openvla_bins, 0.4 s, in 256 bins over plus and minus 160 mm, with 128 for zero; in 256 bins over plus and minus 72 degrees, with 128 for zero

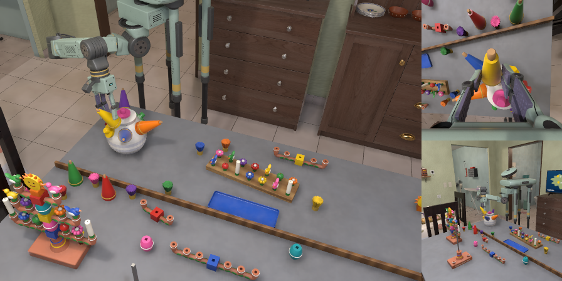R -374 -99 1385, 8 87 48, -86 -18 49, 40. Base. Camera 1085, 3 -75 -66

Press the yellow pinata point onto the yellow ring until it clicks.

71 154 140 164 152 137 77 128 128 128
